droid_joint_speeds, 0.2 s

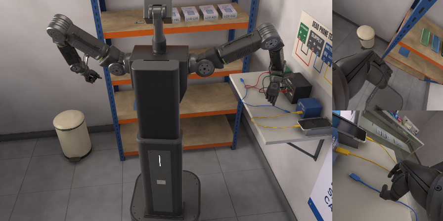R joints -7 120 -55 96 -56 70 -5, 146 -596 51, -2 -7 -100, -94 34 -1, 13, tips 14 22 91, 14 58 91, 6 36 63, -8 34 55, -18 33 51. L joints 14 136 -72 134 31 17 152, 273 393 114, 25 -78 -57, -53 -60 60, 0, tips 18 -37 68, 15 -40 105, 5 -37 63, -8 -33 56, -19 -32 50. Torso joints 713. Base. Camera -1220 -173 1026, 79 10 -60, 9 -99 -4

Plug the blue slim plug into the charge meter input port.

[-0.28, -0.22, -0.05, -0.73, 0.49, 0.14, -0.62, 0.84, 0.000, 0.000, 0.000, 0.000, 0.000, 0.000, 0.000, 0.000, 0.000, 0.000, 0.000, 0.000, 0.000, 0.000, 0.000, 0.01, -0.01, -0.01, 0.00, 0.00, 0.00, -0.01, 1.00, 0.000, 0.000, 0.000, 0.000, 0.000, 0.000, 0.000, 0.000, 0.000, 0.000, 0.000, 0.000, 0.000, 0.000, 0.000, 0.002, 0.000, 0.000, 0.00]
